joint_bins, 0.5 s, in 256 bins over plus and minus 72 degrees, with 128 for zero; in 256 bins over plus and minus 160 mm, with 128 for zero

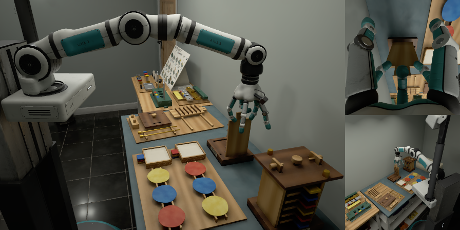R joints -3 67 42 0 72 -139, 798 36 218, 0 0 -100, -79 62 0, 84, tips 0 -92 146, 86 -28 147, 21 30 146, 12 -17 93, -35 -11 147. Torso joints 870. Base. Camera 549 -813 647, -3 90 -44, 100 3 -1

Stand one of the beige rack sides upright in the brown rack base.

127 126 131 128 126 127 135 128 128 128 128 128 128 128 128 128 128 128 128 128 128 128 128 128 128 128
